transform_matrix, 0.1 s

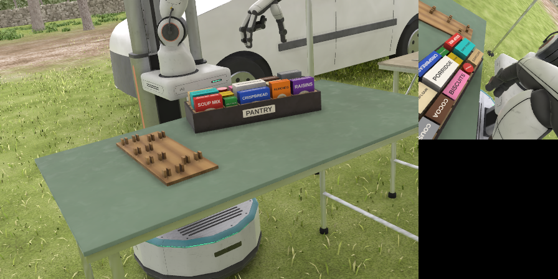R 321 273 249, 1 -1 -100, -30 -95 1, 122, tips 22 -5 177, 34 138 178, 10 138 178, -14 57 94, -30 56 84. Base. Camera 1697 -748 491, -83 43 -34, 50 86 -12
matrix: 0.954 -0.300 0.011 0.321 -0.300 -0.954 -0.009 0.273 0.013 0.005 -1.000 0.249; gripper: 0.122; thumb: 0.022 -0.005 0.177; index: 0.034 0.138 0.178; middle: 0.010 0.138 0.178; ring: -0.014 0.057 0.094; little: -0.030 0.056 0.084
base: 0.000 0.000 0.000

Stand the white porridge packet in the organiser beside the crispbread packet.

matrix: 0.954 -0.300 0.004 0.313 -0.300 -0.954 -0.001 0.286 0.004 -0.001 -1.000 0.253; gripper: 0.123; thumb: 0.021 -0.005 0.177; middle: 0.009 0.137 0.178
